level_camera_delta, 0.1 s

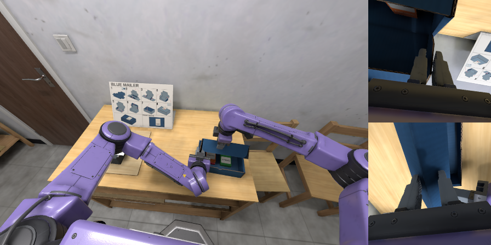R 172 541 353, 3 99 12, -18 12 -98, 32. L 82 607 351, 17 42 89, -98 1 18, 15. Base. Head 9 48. Camera 733, 0 74 67, 100 0 0

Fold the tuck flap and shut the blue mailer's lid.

R500501500500500500499 L500499498 B500500500
